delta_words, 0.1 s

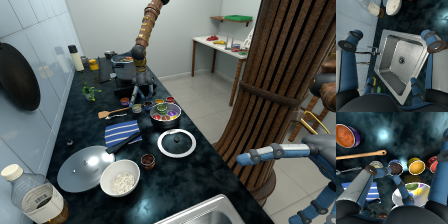R -171 527 904, 0 100 0, 87 0 -48, 14, tips 0 -17 179, 146 0 157, 0 17 179, -143 0 160. L 218 360 181, -77 63 -9, 10 26 96, 195, tips 0 110 179, 110 0 179, 0 -110 179, -110 0 179. Base. Camera 619, -2 59 81, 100 4 0

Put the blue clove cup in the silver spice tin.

R left 11 away 9 ccw 1 tipleft 1 open 1t500500500i500500500m500500500r495500496 L right 0 B500500500
